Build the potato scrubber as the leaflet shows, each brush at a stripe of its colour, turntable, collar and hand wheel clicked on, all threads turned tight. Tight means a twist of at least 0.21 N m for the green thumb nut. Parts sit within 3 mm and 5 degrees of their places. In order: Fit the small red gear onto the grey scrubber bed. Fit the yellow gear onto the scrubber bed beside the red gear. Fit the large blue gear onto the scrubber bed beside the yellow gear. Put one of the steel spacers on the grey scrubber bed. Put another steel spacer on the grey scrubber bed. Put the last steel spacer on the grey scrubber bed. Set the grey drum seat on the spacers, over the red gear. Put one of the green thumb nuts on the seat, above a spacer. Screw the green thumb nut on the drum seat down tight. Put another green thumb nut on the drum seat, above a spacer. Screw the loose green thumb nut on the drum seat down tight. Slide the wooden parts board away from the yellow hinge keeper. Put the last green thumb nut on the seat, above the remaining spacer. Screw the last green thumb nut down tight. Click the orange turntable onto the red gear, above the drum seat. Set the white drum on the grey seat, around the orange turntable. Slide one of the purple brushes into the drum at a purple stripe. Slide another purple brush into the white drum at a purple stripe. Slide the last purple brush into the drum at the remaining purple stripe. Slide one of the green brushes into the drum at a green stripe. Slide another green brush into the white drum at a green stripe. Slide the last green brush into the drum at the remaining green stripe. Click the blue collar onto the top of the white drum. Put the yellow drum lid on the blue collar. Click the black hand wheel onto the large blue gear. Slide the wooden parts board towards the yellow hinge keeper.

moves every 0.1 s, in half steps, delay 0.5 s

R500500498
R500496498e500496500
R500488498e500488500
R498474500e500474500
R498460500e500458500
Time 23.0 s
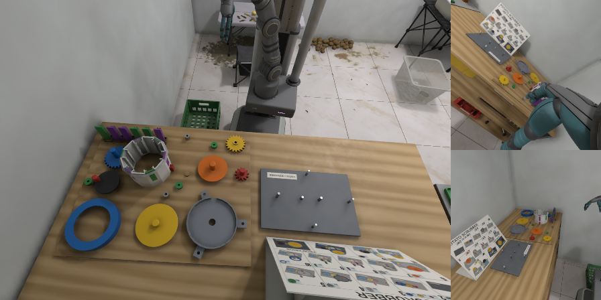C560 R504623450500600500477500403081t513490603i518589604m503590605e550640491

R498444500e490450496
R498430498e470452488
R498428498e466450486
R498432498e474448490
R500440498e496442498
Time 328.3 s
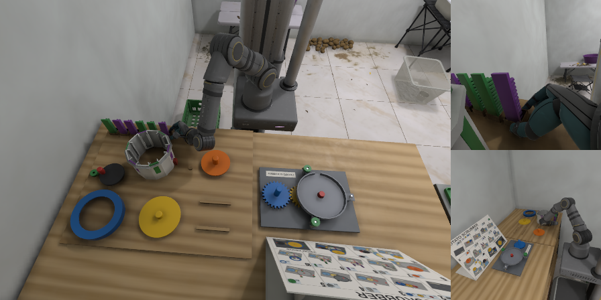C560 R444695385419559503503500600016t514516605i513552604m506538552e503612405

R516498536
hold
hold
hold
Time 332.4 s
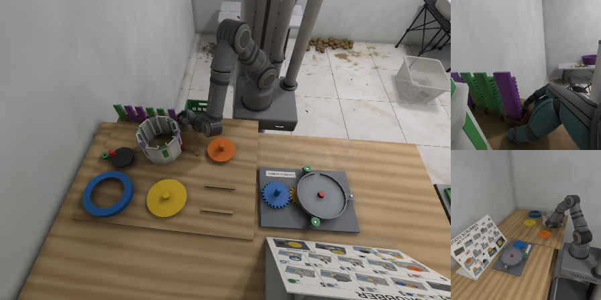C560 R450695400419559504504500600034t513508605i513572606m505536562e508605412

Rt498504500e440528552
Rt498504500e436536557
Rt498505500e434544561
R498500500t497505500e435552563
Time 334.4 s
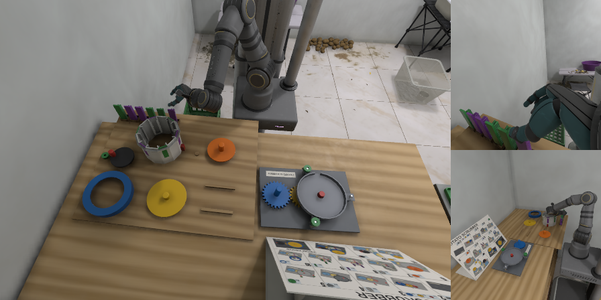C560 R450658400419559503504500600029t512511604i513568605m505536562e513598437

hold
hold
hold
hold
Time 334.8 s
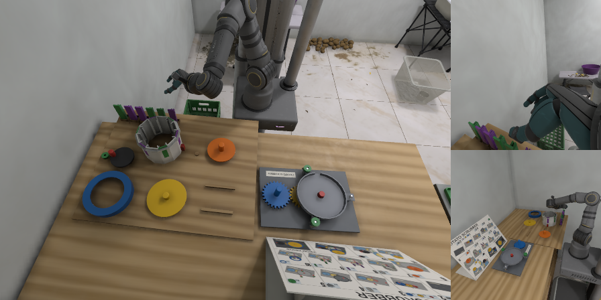C560 R451642400419559503503500600029t512511604i513568605m505536562e515598443

hold
hold
R500504490494504494500e504494492
R500506482486508488500e510488482
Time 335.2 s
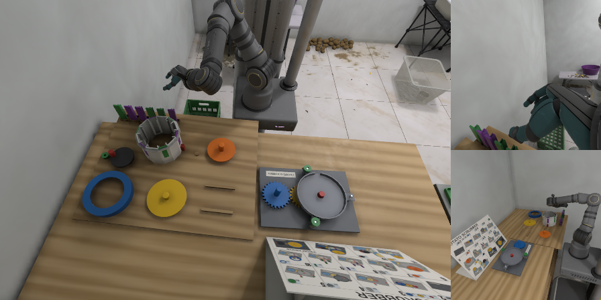C560 R450640400419559503503500600029t512511604i513568605m505536562e505604448

R498510472476512480500e514486472
R498512466470516474500e512486468
R498512462466518470500e512488464
R498512460464520468500e500494468
R500514458462520468500
R500514458462520468500
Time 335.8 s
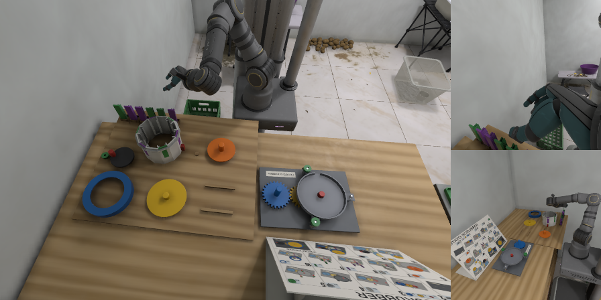C560 R450641399421561503506503600029t512511604i513568605m505536562e506603445

R498516460462520468500
R498516460462520468500
R498516460462520468500
R498516460462522468500
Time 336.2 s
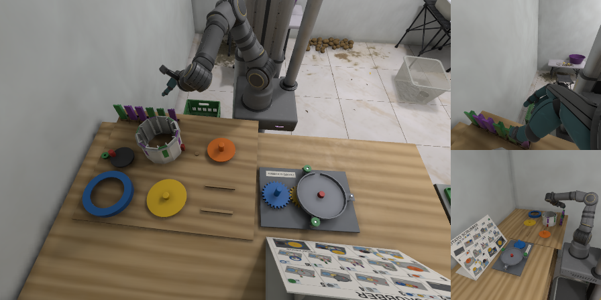C560 R450643394430571499515516597029t512511604i513568605m505536562e507602441

R498516462462522468500
R498514462462524470500
R500514466464526472500
R500512468464530472500
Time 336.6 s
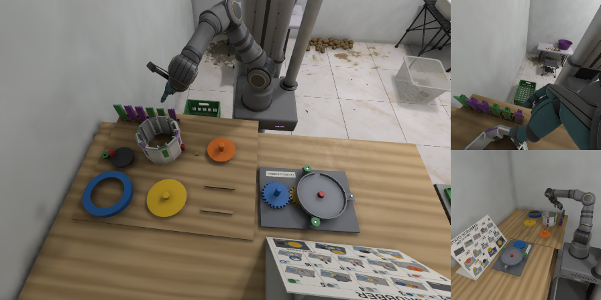C560 R450646388442581490529532590029t512511604i513568605m505536562e502605439

R500512470466532474500
R500510474466534476500
R500508476468538480500
R502504480470540482500
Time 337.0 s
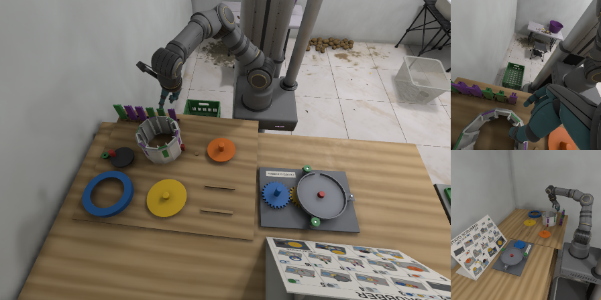C560 R451648382454587479546543578029t512511604i513568605m505536562e496609438

R502502482472542484500
R502502484474544486500
R504500488478546488500
R504498492480548490500e504502528
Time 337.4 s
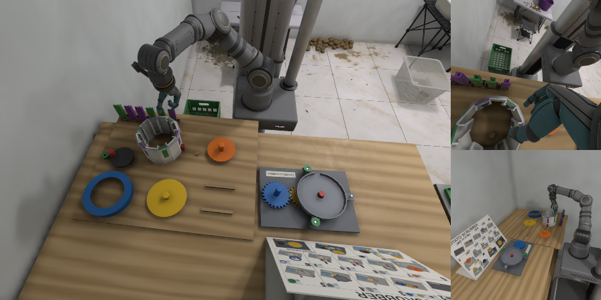C560 R451651376463588469565548558029t512511604i513568605m505536562e492613439

R504496494482550490500
R504496494482550490500
R502494494482550492500
R504494496484550492500
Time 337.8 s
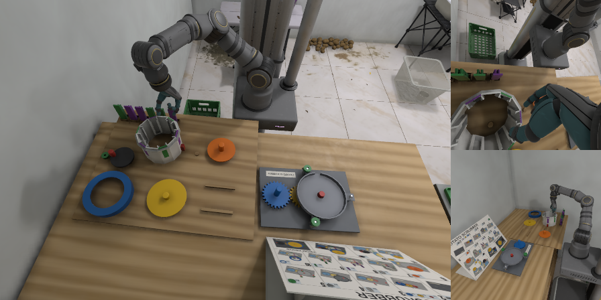C560 R451651374463586464578549538029t512511604i513568605m505536562e492614441

R504494496484550492500
R504496496484550492500
R502496494484550492500
R500496494484550492500
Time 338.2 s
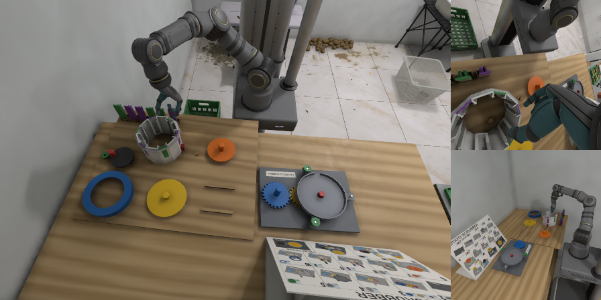C560 R451651373458584466588547507029t512511604i513568605m505536562e493614446

R496496494484550492500
R492498494482550492500
R486498492482550494500
R478500490482550494500
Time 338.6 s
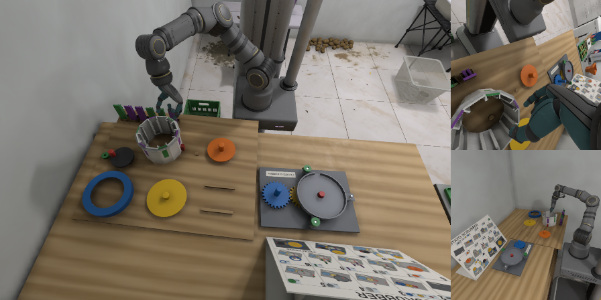C560 R452650372453583470588544483029t512511604i513568605m505536562e496612449

R470504488484550496500
R460506486484550496500
R444510484482550498500
R430514483482550500500
